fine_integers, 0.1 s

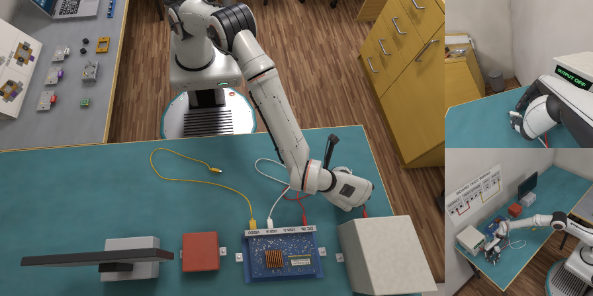R 631 498 19, -45 35 -82, 62 79 -1, 5, tips 23 49 174, 23 88 176, 9 62 93, -14 58 83, -30 58 75. Base. Camera 885 90 841, -44 -1 -90, 7 100 -4
63128,49822,1858,-8380,-24110,-2536,458,2275,4896,17438,2259,8796,17620,942,6173,9334,-1367,5760,8275,-3042,5767,7485,0,0,0

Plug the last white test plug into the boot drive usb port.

63083,49797,1605,-8381,-24119,-2506,1260,2175,4596,17638,2159,8996,17820,942,6173,9935,-1467,5760,8776,-2942,5667,7985,14,3,-1
